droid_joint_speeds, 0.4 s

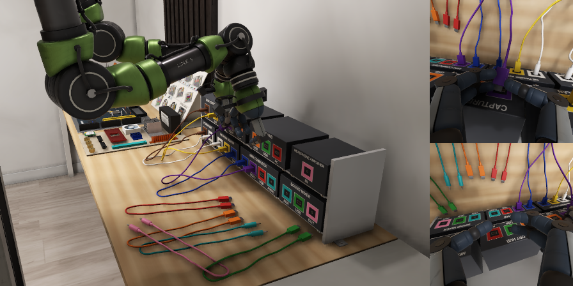R joints -11 1 104 -27 -98 -82, 504 -159 971, 19 25 -95, -5 97 25, 27, tips 0 -22 129, 12 22 131, -12 22 131. L joints -19 20 71 -28 -101 -76, 558 82 925, -3 -19 -98, 2 98 -19, 12, tips 0 12 124, 12 -16 132, -12 -17 132. Torso joints 782. Base. Camera 56 -936 1305, 39 85 -36, 91 -42 0

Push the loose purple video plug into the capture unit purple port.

[0.00, -0.01, 0.02, 0.00, 0.00, 0.00, 0.78, 0.000, 0.000, 0.000, 0.000, 0.000, 0.000, 0.000, 0.000, 0.000, -0.05, -0.22, 0.35, -0.01, -0.14, -0.01, 0.88, 0.000, 0.005, 0.003, 0.000, -0.006, -0.002, 0.000, -0.003, 0.001, 0.000, 0.001, 0.000, -0.001]
